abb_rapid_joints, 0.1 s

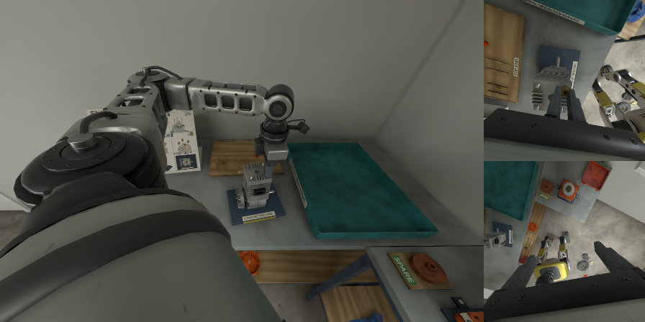R joints 159 38 -121 91 -39 107 -135, 346 -207 541, 0 0 -100, 0 -100 0, 110. L joints 85 72 -87 123 88 -90 20, 356 291 204, 0 1 -100, -52 -85 0, 12. Torso joints 471. Base. Head 53 42. Camera 90 68 551, 45 59 -67, 80 -60 0
T_ROB_R: MoveAbsJ [159.2,38.0,-121.5,90.9,-39.2,107.1,-134.6], vmax, fine, tool0;
T_ROB_R: g_MoveTo 110.0;
T_ROB_L: MoveAbsJ [85.2,72.2,-87.0,123.1,87.8,-89.9,19.6], vmax, fine, tool0;
T_ROB_L: g_MoveTo 12.2;
Set_torso [470.9];
Set_base [0.0,0.0,0.0];
Set_head [52.9,42.1];

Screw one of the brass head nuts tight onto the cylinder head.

T_ROB_R: MoveAbsJ [159.1,38.1,-121.5,90.7,-39.3,107.2,-134.8], vmax, fine, tool0;
T_ROB_L: MoveAbsJ [87.6,71.6,-89.6,122.9,88.4,-89.0,-8.5], vmax, fine, tool0;
T_ROB_L: g_MoveTo 0.1;
Set_base [-0.1,-0.1,0.0];
